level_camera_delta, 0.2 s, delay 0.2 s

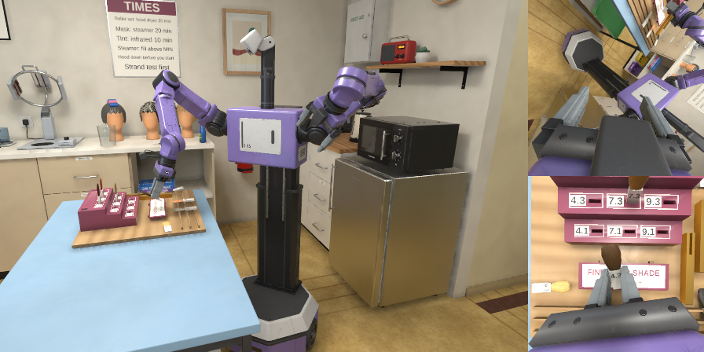R -422 427 1231, -38 92 -12, -47 -8 88, 21. L 147 160 1017, -36 72 59, -57 -67 47, 94. Base. Camera 516, 0 27 96, 100 -1 0

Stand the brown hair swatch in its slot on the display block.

R428480451469495560479 L500500500 B500500500
